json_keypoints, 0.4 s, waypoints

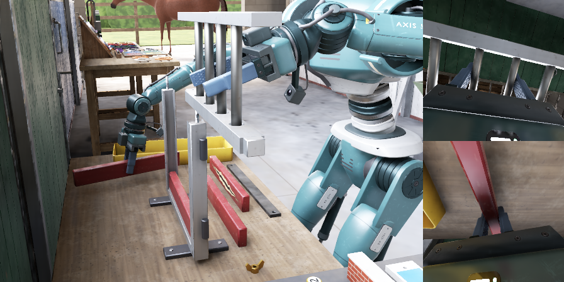R 624 -290 53, 22 4 -97, -24 97 -2, 22. L 548 428 444, 94 -1 -34, 2 100 1, 79. Base. Camera 705 1036 552, -25 -92 -30, -96 27 -1
{"right": {"points": [597.5, -294.8, 169.5, 629.4, -310.7, 53.1, 619.4, -270.2, 52.3]}, "left": {"points": [435.5, 429.3, 484.5, 549.0, 477.7, 444.1, 547.5, 378.4, 443.0]}, "base": [0.0, 0.0, 0.000]}

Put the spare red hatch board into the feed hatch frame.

{"right": {"points": [576.2, -296.6, 269.6, 606.0, -296.4, 153.0, 598.0, -277.9, 152.7]}, "left": {"points": [433.5, 429.0, 487.0, 547.0, 457.5, 447.0, 546.0, 397.8, 446.3]}}
